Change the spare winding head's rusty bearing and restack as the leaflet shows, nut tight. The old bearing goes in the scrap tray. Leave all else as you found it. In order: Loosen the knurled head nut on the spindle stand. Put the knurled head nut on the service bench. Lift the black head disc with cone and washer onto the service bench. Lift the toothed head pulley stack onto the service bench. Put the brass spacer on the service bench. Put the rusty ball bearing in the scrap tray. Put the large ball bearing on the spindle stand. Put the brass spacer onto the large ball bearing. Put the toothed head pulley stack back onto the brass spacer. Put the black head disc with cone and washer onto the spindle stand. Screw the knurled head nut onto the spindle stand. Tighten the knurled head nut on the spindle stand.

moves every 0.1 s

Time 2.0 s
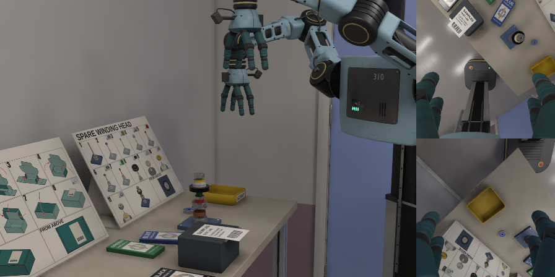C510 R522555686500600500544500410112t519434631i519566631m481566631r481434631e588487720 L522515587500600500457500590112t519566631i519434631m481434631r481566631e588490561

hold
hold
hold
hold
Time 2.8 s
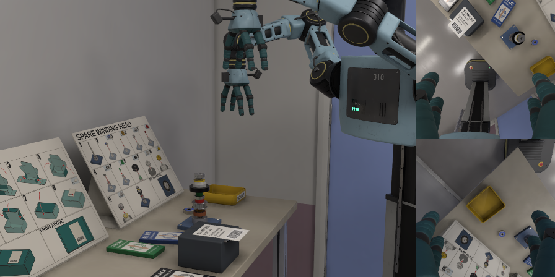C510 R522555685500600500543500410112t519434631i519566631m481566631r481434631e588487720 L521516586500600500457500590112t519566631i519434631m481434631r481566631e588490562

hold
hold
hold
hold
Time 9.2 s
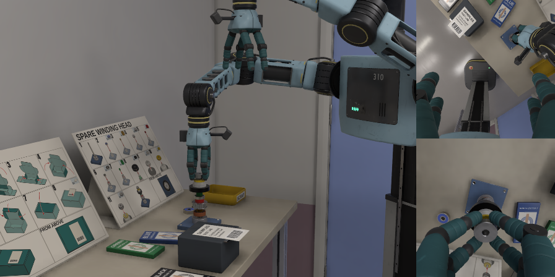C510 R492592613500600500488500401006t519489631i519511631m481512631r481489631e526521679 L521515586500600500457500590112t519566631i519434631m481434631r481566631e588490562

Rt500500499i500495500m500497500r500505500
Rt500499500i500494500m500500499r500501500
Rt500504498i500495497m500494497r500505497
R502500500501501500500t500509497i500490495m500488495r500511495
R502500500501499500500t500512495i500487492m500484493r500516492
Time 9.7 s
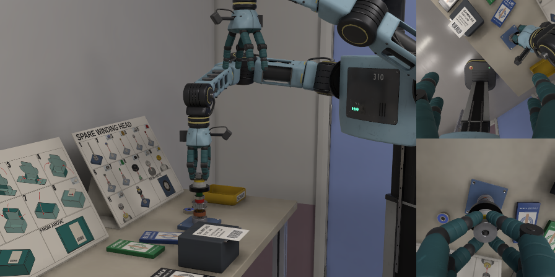C510 R492592612500600500488500401002t519491631i519508631m481511631r481491631e526521679 L521516586500600500457500590112t519566631i519434631m481434631r481566631e588490562

R502499500500495500500t500510496r500514493
R502499500500478500500i500486493m500485493r500515493
R502498500500455500500t499507497r500515493
R502498500500436500500i500485493
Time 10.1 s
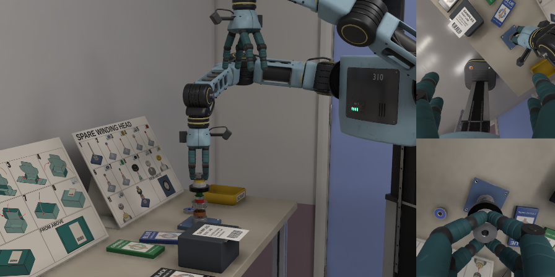C510 R492592612500600500508500400000t520496629i519509631m481506629r481493630e526521679 L521516586500600500457500590112t519566631i519434631m481434631r481566631e588490562

R502498501500426500500e500500499
R502498501500422500500m500489494r500514493
R502498500500421500500i500484492r500514493
R502497500500420501500i500484493
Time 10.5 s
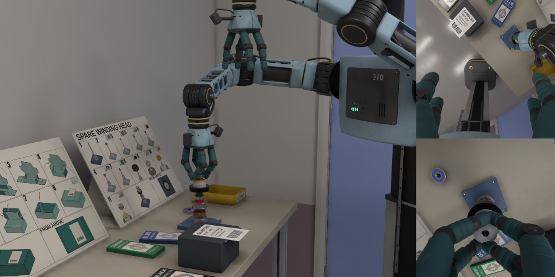C510 R492592612501600500579500438000t520500627i519508630m481500627r481493630e526522679 L521516586500600500457500590112t519566631i519434631m481434631r481566631e588490562

R502497500500420501500m500494497
R502497500500420500500t499503499
R502497500500421500500
R501498500500421500500
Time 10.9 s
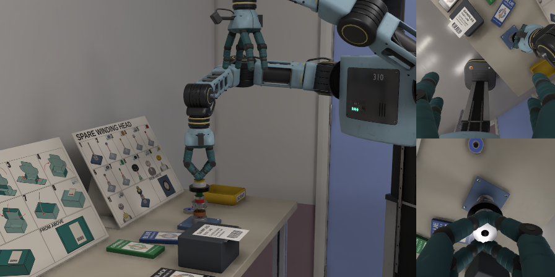C510 R492592612500600500597500523000t520499628i519506630m481501628r481494630e526523680 L521515586500600500457500590112t519566631i519434631m481434631r481566631e588490562

R501498500499421500500e500501500
R501498500499421500500
R501498500499421500500
R501498500500421500500
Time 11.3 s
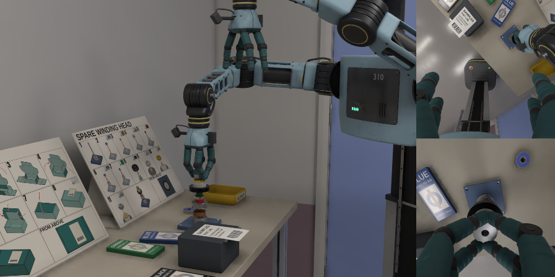C510 R492592613500600500545500590000t520499628i519506630m481501628r481494630e526524680 L521515586500600500457500590112t519566631i519434631m481434631r481566631e588490562

R501498500500421500500
R501498499500421500500
R502498499499421500500e500499499
R502498499499420500500
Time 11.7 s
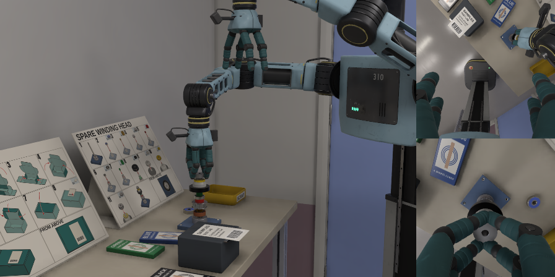C510 R492592613500600500459500591000t520499628i519506630m481501628r481494630e526525680 L521516586500600500457500590112t519566631i519434631m481434631r481566631e588490562

R502498499500420500500
R502498499500421500500
R502498499500421500500
R502498499500421500500
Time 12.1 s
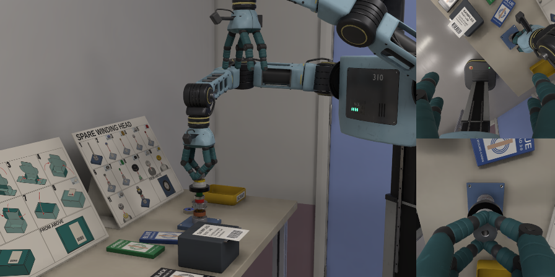C510 R492592613500600500403500526000t520499628i519506630m481501628r481494630e526525680 L521516586500600500457500590112t519566631i519434631m481434631r481566631e588490562

R502498499500421500500
R502498499500421500500e499499496
R503498499500422500500
R503498499500438500500
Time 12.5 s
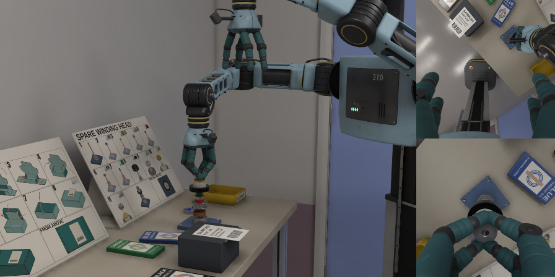C510 R492592613500600500418500442000t520499628i519506630m481501628r481494630e526525680 L521516586500600500457500590112t519566631i519434631m481434631r481566631e588490562

R503498499501462500500
hold
hold
Rt498504498m500491495r500514493
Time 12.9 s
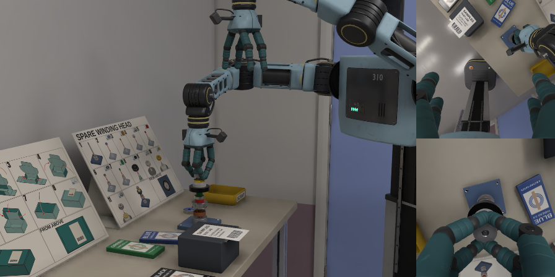C510 R492592612500600500442500419000t520499628i519506630m481501628r481494630e526525680 L521516586500600500457500590112t519566631i519434631m481434631r481566631e588490562

R503498500
hold
R503498500500501500500t499504498i500486493m500492496
R503498500500504500500t499497500i500494496m500499499r500506497
R503498500500513500500t499488502i500505499m500511502r500494500
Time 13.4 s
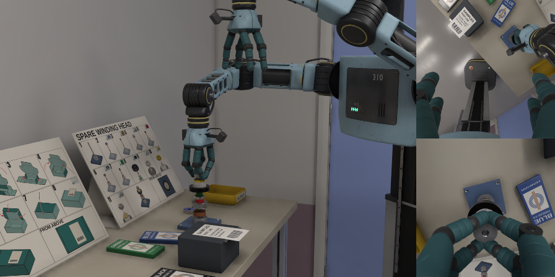C510 R492592612501600500440500420000t520498628i519507630m481502628r481494630e526525680 L521516586500600500457500590112t519566631i519434631m481434631r481566631e588490562

R503497500500534500500t499483503i500512501m500517503r500487501
R503497499500555501500t499483503i500513501m500517503r500486501
R502497499500570501500t499489502i500512501m500516502r500487501
R501499499500576500500t499496501i500506501m500508501r500495501
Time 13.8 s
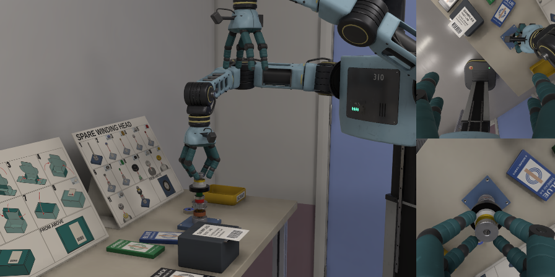C510 R492591612500600500406500466023t519480631i519519631m481520631r481481631e526525680 L521515586500600500457500590112t519566631i519434631m481434631r481566631e588490562

R500500500500578500500t499500500i500501500m500502500r500499500e500499499
R501500500500579500500m500498500
R501499500500579500500i500498500
R502499500500579500500t500501500r500501500
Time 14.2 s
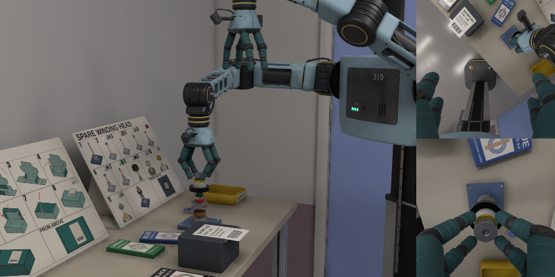C510 R492591612500600500414501551022t518481631i519519631m481519631r481480631e526525680 L521516586500600500457500590112t519566631i519434631m481434631r481566631e588490562

R502499500500579500500e500495498
R502499500500579500500
R502499500501579500500
R502499500501579500500
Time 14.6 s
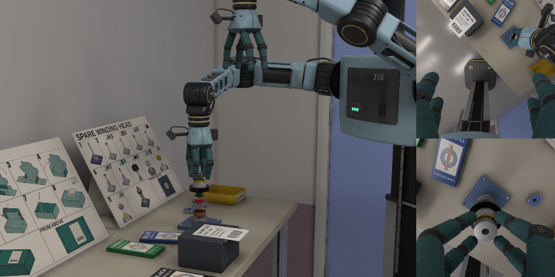C510 R492591613500600500485500599021t518481631i519519631m481519631r481481631e526524680 L521516586500600500457500590112t519566631i519434631m481434631r481566631e588490562

R502499499501579500500
R501499499500578501500
R501499499500578501500
R501499500500579500500e500497498
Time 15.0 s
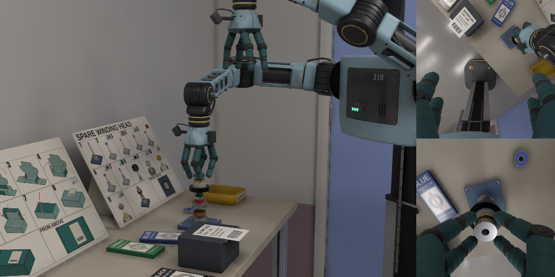C510 R492591612500600500566500575021t518481631i519518631m481519631r481481631e526524680 L521516586500600500457500590112t519566631i519434631m481434631r481566631e588490562

R502499500500579500500
R502499499500579500500
R502499499500579500500
R502499499500579500500
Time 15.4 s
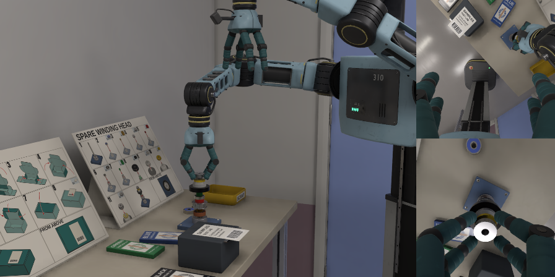C510 R492591612500600500600500496021t518481631i519518631m481519631r481481631e526522680 L521516586500600500457500590112t519566631i519434631m481434631r481566631e588490562

R502499500500579500500e500495497
R501499500500579500500
R501499500500579500500
R501499500500579500500
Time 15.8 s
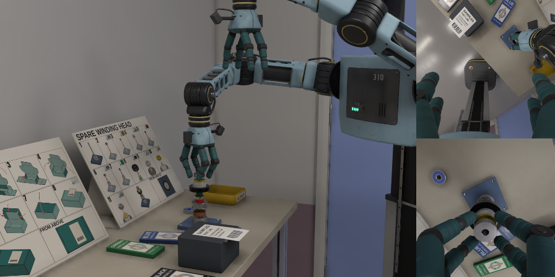C510 R492591612500600500560500420021t518481631i519518631m481519631r481481631e526521680 L521516586500600500457500590112t519566631i519434631m481434631r481566631e588490562

R501499500500579500500
R502499500500571500500
R502499500500549500500
R502500500500526500500
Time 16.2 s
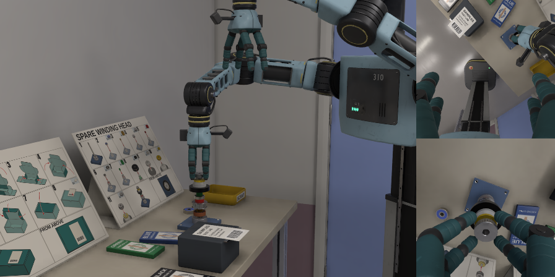C510 R492591613500600500493500400021t518481631i519518631m481519631r481481631e526521679 L521516586500600500457500590112t519566631i519434631m481434631r481566631e588490562

hold
hold
R501499499500501500500
hold
hold
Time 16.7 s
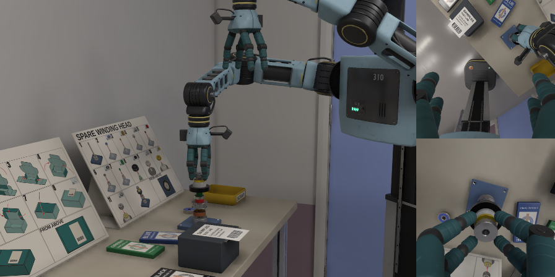C510 R492591612500600500488500401021t518481631i519518631m481519631r481481631e526521679 L521516586500600500457500590112t519566631i519434631m481434631r481566631e588490562

R502499500500498500500t500503500i500497500m500498500r500503500
R502499500500496500500t500505500i500494500m500495500r500505500
R502499500500489500500t500505500m500495500r500505500
R502499500500480500500t500505500i500494500m500495500r500505500
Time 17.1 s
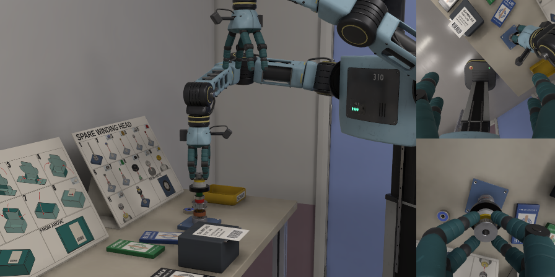C510 R492591613500600500495500400011t518486631i519514631m481515631r481485631e526521679 L521516586500600500457500590112t519566631i519434631m481434631r481566631e588490562

R502499500500462500500t500505500i500494500m500495500r500505500
R501499499500444500500t500505500i500494500m500495500r500505500e500501499
R501499499500432500500t500505500i500494500m500495500r500505500
R502499499500426500500t500506500i500499500m500495500r500505500
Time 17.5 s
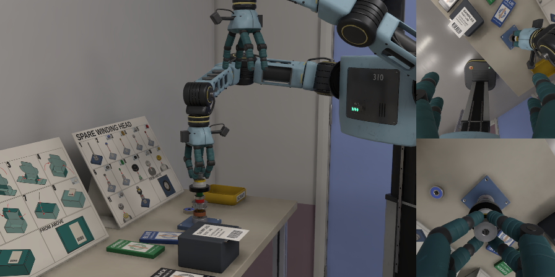C510 R492591612500600500553500415002t519490632i519509632m481511631r481490632e526521679 L521516586500600500457500590112t519566631i519434631m481434631r481566631e588490562

R502499500500424500500m500494500r500501500
R502499500500423500500t500503499i500497499m500496499r500502499
R502500500500422500500t500505497i500490496m500493496r500508496e500502500
R502500500500422500500t500509495i500484493m500487493r500515493
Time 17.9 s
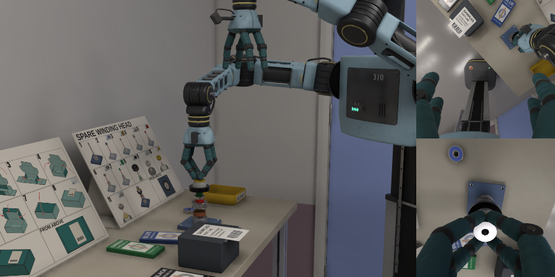C510 R492591612500600500599500485000t519493631i519508632m481509631r481490631e526522680 L521516586500600500457500590112t519566631i519434631m481434631r481566631e588490562

R502499500500422501500t499511494i500481491m500483491r500518491
R501499500500423501500
R501498500500423500500m500487493
R501498499500423500500e500501499
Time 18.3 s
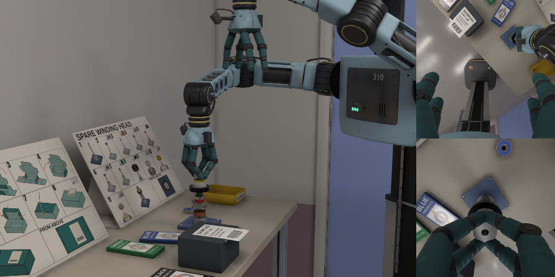C510 R492591613500600500576500565000t519494630i519506631m481505630r481493630e526523680 L521516586500600500457500590112t519566631i519434631m481434631r481566631e588490562

R502498499500422500500
R502498499499422500500
R502498499499422500500
R502498499500422500500
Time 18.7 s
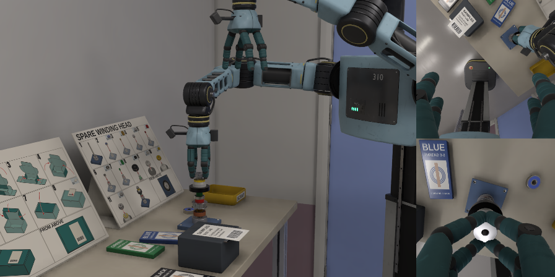C510 R492591613500600500499500600000t519495630i519506631m481505630r481493630e526524680 L521516586500600500457500590112t519566631i519434631m481434631r481566631e588490562

R502498499500422500500
R502498499500423500500e500501499
R502498499499423500500
R502498500499423500500
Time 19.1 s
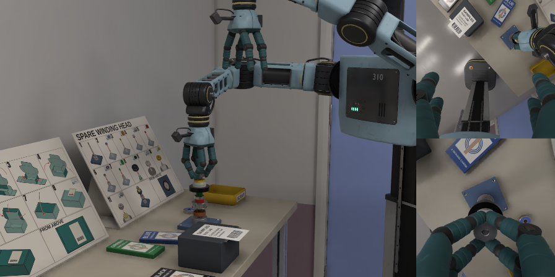C510 R492591613500600500431500572000t519495630i519506631m481505630r481493630e526525680 L521516586500600500457500590112t519566631i519434631m481434631r481566631e588490562

R502498500500422500500
R502498499500422500500
R502498499500422500500e500500498
R502498500500423500500
